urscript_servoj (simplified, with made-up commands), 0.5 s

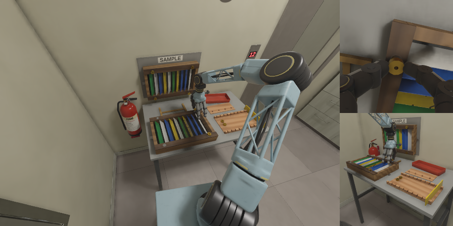R joints 46 49 53 96 -45 58 -173, 750 -135 93, 0 1 -100, -97 -26 -1, 20, tips 0 -23 175, 30 95 176, 0 20 177, -30 97 176. Torso joints 487. Base. Camera 22 189 796, 71 -10 -70, -15 -99 0
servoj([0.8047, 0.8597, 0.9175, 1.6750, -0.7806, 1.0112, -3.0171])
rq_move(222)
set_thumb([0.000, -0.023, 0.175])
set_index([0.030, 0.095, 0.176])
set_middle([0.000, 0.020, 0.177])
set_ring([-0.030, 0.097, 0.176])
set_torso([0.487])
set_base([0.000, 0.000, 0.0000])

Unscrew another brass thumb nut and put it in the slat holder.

servoj([0.8062, 0.8582, 0.9191, 1.6749, -0.7772, 1.0119, -3.0157])
rq_move(247)
set_thumb([0.000, -0.008, 0.170])
set_middle([0.000, -0.001, 0.169])
set_base([0.000, 0.000, -0.0002])
